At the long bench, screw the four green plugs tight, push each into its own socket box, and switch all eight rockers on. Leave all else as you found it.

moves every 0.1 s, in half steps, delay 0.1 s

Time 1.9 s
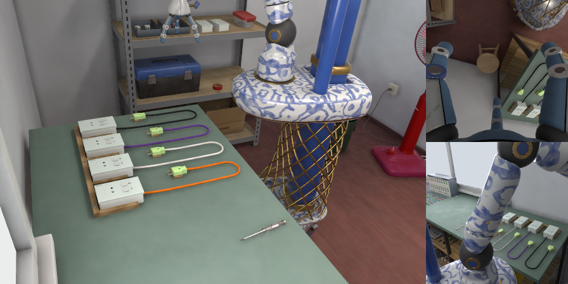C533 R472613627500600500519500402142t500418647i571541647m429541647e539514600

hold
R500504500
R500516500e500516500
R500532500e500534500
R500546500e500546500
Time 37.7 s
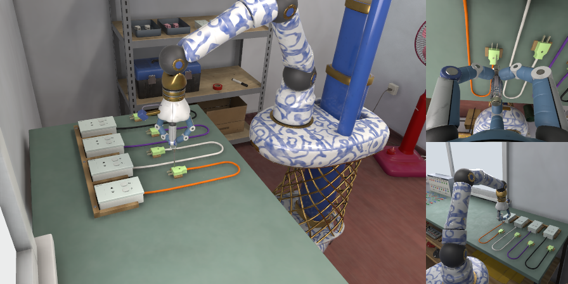C533 R480643470500600500483500599009t500487632i510506632m490506631e546551507

R503498499500386500500
R503498499500386500500
R503498499501388498500
R503500499501388498500
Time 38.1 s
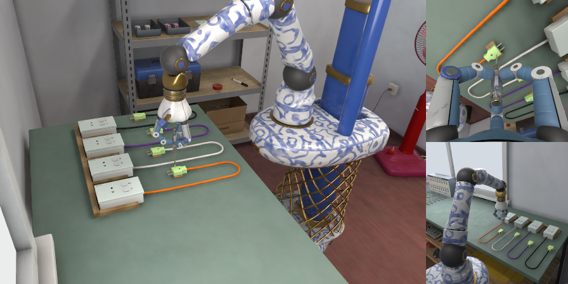C533 R480643470499600500417500556009t500487632i510506632m490506631e544550511

R503500499501388498500
R503498499500388500500
R503498499501388498500
R503500499501388498500
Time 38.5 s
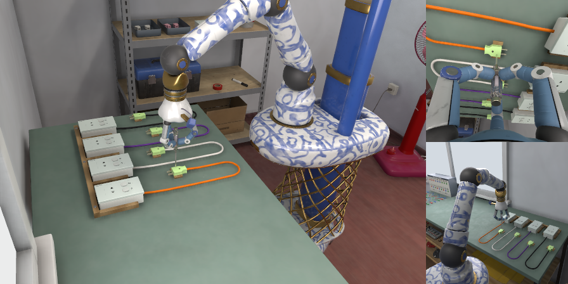C533 R481643470499600500402499478009t500487632i510506632m490506631e541550515

R503500499499388497500
R503500499499388497500
R502500501500388500500
R502500501500386500500
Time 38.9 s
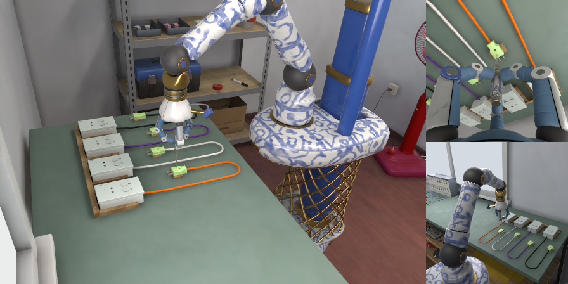C533 R481643470501600500449500414009t500487632i510506632m490506631e538550519

R502500501500388500500
R502500501500388500500
R500500500501390498500
R500500500501388498500
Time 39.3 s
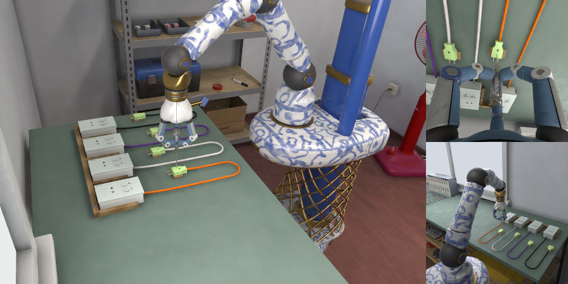C533 R482643470500600500527500404009t500487632i510506632m490506631e535550522

R500502500500388500500
R499500502500388500500
R499500502500396500500t500515489i481486480m519488483
R500502500500432500500
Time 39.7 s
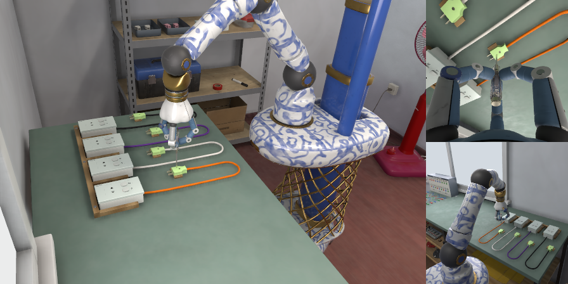C533 R482643470500600501583500444009t500487632i510506632m490506631e533551525

R500502500500472500500
R500500500
hold
R502498501500502500500
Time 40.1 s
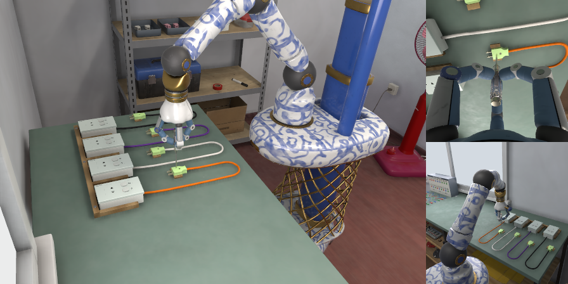C533 R481643470500600501596500472009t500487632i510506632m490506632e532552526

R509500503498506499500
R515500505498510499500
R511502504500508500500
R504502501500504500500
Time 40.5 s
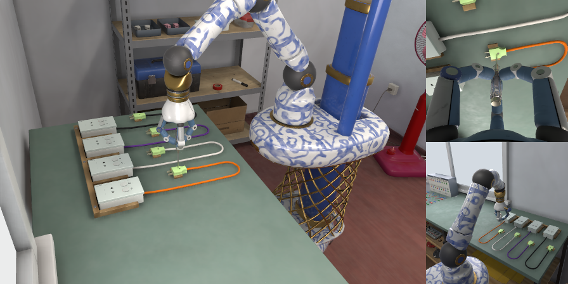C533 R484643471500600500595500468009t500487632i510506632m490506632e533550527

R500502500
hold
hold
R501500498
